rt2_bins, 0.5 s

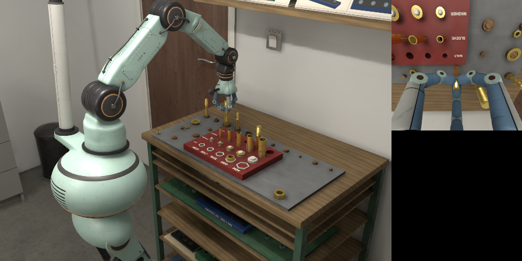R 558 -16 952, 1 0 -100, 50 87 1, 5, tips 0 -10 132, 8 4 132, -10 6 132. Base. Camera -628 -1214 1681, 58 69 -44, 76 -65 -3

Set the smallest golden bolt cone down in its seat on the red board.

0 115 102 104 128 128 128 255 128 128 128 128 128 128 128 128 128 128 128 128
